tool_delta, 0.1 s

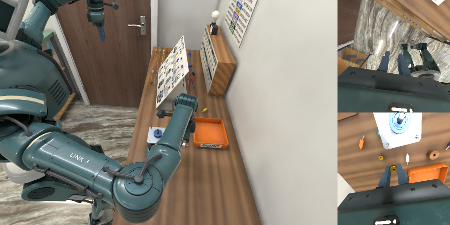R 84 567 386, 1 100 1, 5 -1 100, 19. L -303 362 840, 1 100 0, 23 0 -97, 23. Base. Camera 687, 5 72 69, 100 -7 0

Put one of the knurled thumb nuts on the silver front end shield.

R523526483500501467490 L500500500
